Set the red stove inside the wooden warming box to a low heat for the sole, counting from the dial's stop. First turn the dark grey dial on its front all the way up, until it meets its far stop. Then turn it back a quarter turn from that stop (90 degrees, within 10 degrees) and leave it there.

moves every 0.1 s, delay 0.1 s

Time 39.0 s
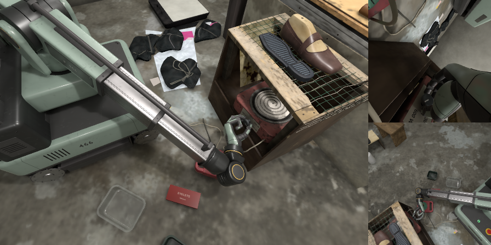C559 R559656342579501562438509578020t515529624i524565625m505563624r490543556e517639302

hold
R499501500501501500500
hold
hold
R500500500495501497500
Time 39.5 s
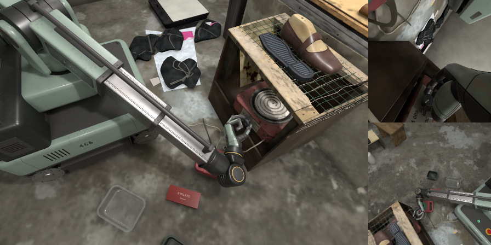C559 R559657342578501562438503578020t514529624i524565625m505563624r490543556e517641301

R500500500490501494500t508528489
R499500500484501491500
R499500500480501488500
R499500500477501487500
R500501500476501486500
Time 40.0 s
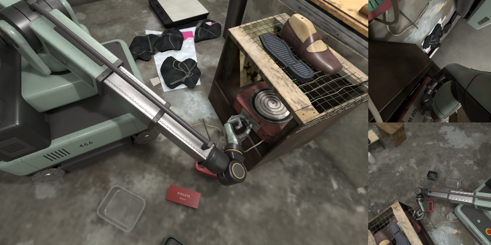C559 R559656342579503562439522577020t518529624i524565625m505562624r490543556e516634303

R500501500475500486500t502528489m501492497
R500501500475501486500
R500501499475501486500t498528489i498484495
R500501499475501486500
R500501499475501486500
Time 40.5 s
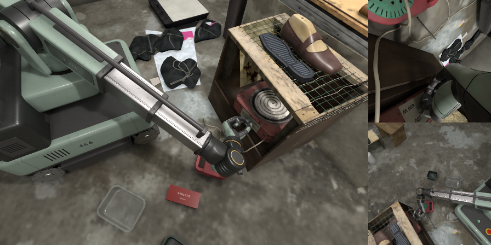C559 R559656343580507560447555564020t519529624i524566625m506562624r490543556e512625309

R500501500475501486500
R500501500475501486500
R500500500475501486500t500527489
R499500499475501486500
R500500499475501486500
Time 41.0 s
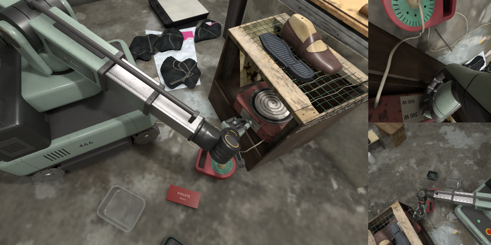C559 R559656343581511557459581542020t517529624i524566625m506563624r490543556e506617318

R499500499475501486500
R499500500475501486500
R499500500476500486500
R499500500476500486500
R500500499476500485500
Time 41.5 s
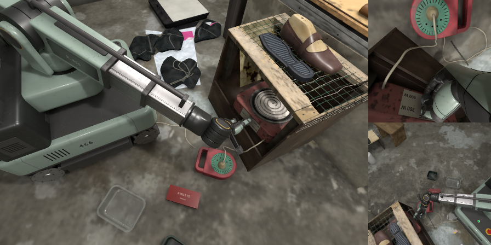C559 R559656343584514553475596513020t517529624i524566625m506563624r490543556e499614327

R500500499475501485500t499528489
R500499499477501486500
R500499499480501488500
R499499499486500492500
hold
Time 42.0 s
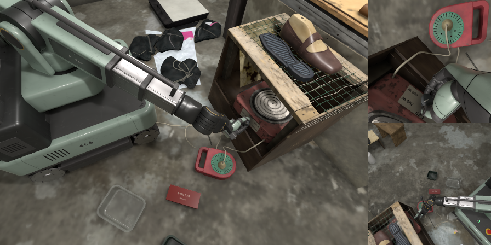C559 R559657343586514549491599487020t516529624i524566625m506563624r490543556e494614335

hold
R500499499
hold
hold
R500500500500500500500
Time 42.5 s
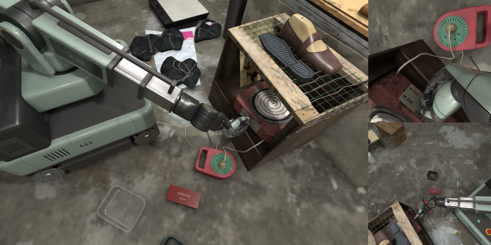C559 R559657343586515548494598480020t516529624i524566625m506563625r490543556e493614337

hold
hold
hold
R500500500500500500500
hold
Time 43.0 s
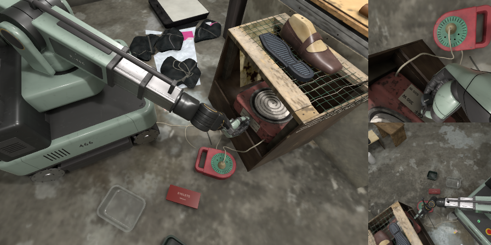C559 R559657343586515548494598480020t516529624i524565625m506563625r490543556e493614337

hold
Rt500527490m500491497
Rt500520494i498489497m500494498
Rt500506498i499497499m500498499
Rt500499500i500501500m500501500
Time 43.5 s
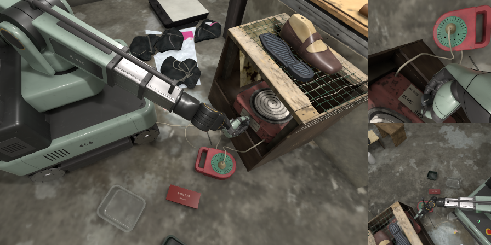C559 R559657343586516548493598480021t516529624i524566625m506563625r490543556e493614337

hold
Ri500501500m500501500
Rt500500499i500501500m500501500
Rt500498500i500503500m500504500
Rt500494500i500506500m500507500r500499503
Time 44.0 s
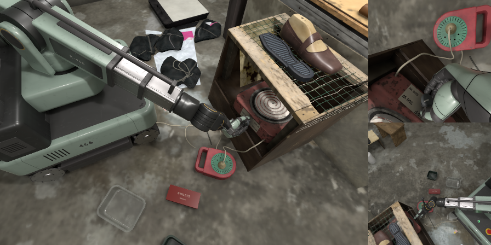C559 R559657343586515548494598480026t516526624i524568625m506566625r490543556e493614337

Rt499494500r500499505
Rt499497500i500502500r500499505
R499499499r500499506
R493498495500501498500r500499505
R485495491
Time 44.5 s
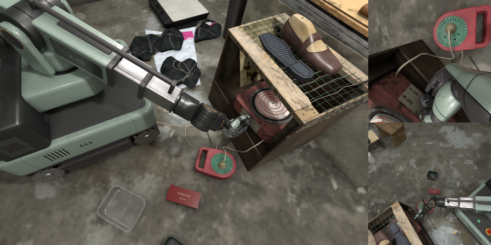C559 R559657343586515548494598480036t515521624i524573625m506572625r490541562e493614337

R474491485499500500500
R466485481498500503500
R460479477496500507500r500500501
R458473476495500509500
R459467476494500511500
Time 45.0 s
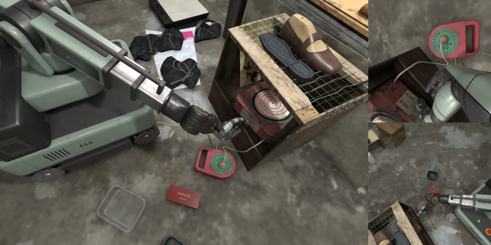C559 R549653337586517547493597478036t515521624i524573625m506572625r490541566e484610333

R462465479494500511500
R468467482494500510500
R475472486495500507500
R484481491
R492490495499500502500
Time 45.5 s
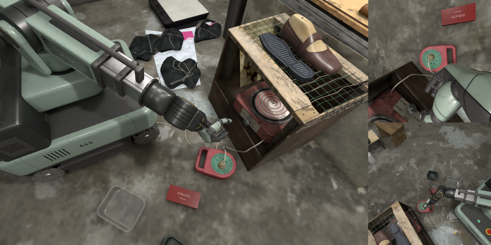C559 R534640328583533545479593470036t515521624i524573625m506572625r490541566e475593330

hold
hold
hold
hold
hold
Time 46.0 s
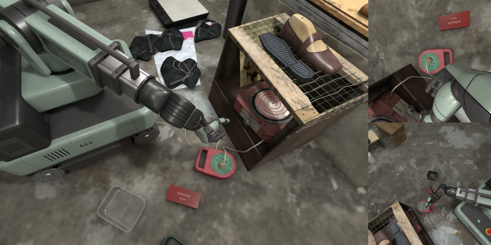C559 R533639327583534545478593470036t515521624i524573625m506572625r490541566e474592329

hold
hold
hold
hold
hold
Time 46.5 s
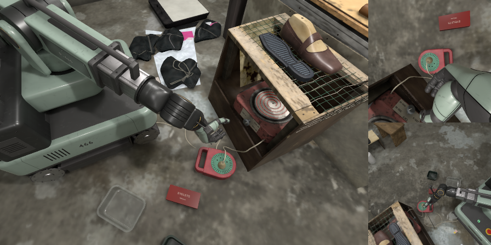C559 R533639327583534545478593470036t515521624i524573625m506572625r490541566e474592329

hold
hold
hold
hold
hold
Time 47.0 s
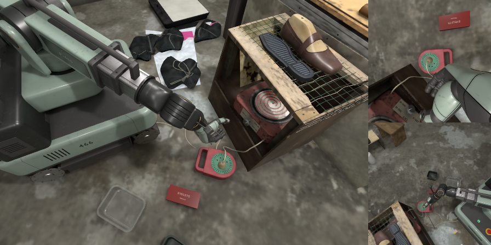C559 R533639327583534545478593470036t515521624i524573625m506572625r490541566e474592329

hold
hold
hold
hold
hold
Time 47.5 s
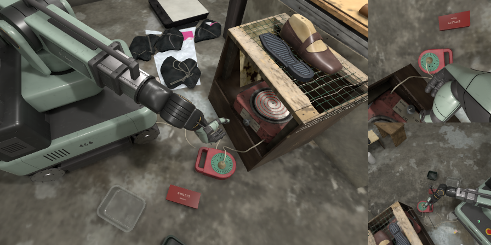C559 R533639327583534545478593470036t515521624i524573625m506572625r490541566e474592329

done
